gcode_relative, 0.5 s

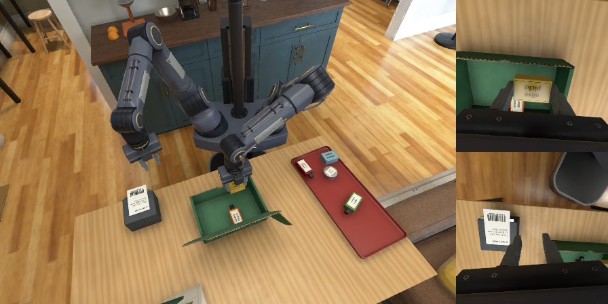R 414 -321 212, -2 0 -100, -49 87 1, 35. L 451 -24 107, 0 0 -100, -34 94 0, 58. Base. Camera 915 -4 901, -62 -5 -78, 0 100 -6

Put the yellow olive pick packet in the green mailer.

T2 G91 G1 X-0.7 Y1.3 Z-19.6 A0.0 B0.0 C0.0 S53.4
